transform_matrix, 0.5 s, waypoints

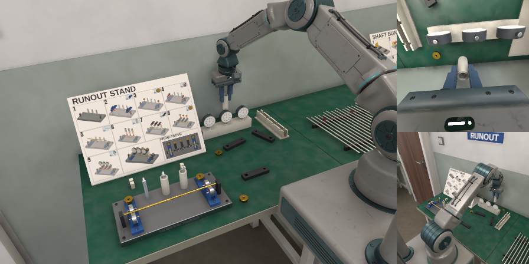R 733 88 120, 12 0 -99, -2 100 0, 23. Base. Camera -246 560 668, 79 -28 -55, -37 -93 -6
matrix: -0.993 -0.021 0.118 0.733 -0.021 1.000 0.002 0.088 -0.118 0.000 -0.993 0.120; gripper: 0.023
base: 0.000 0.000 0.000

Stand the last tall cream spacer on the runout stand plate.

matrix: -0.993 -0.020 0.115 0.647 -0.019 1.000 0.010 0.200 -0.115 0.008 -0.993 0.208; gripper: 0.013
